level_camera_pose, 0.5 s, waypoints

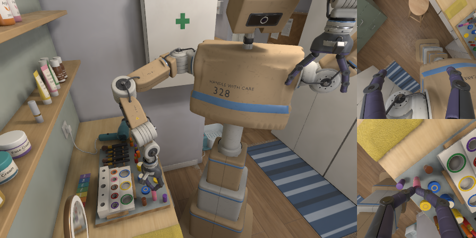R -117 727 564, 0 100 0, -93 0 38, 0, tips 0 -10 145, 0 5 145. L 418 234 557, 0 100 0, -93 0 38, 126, tips 0 75 146, 0 -74 147. Base. Camera 1620, 0 54 84, 100 1 0
R471682391500600500407500538000t500500500i500500500 L605559389500600500407500538126t500500500i500500500 B500500500

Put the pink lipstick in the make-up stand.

R471680391500600500407500538030t500486500i500519502 L605558390
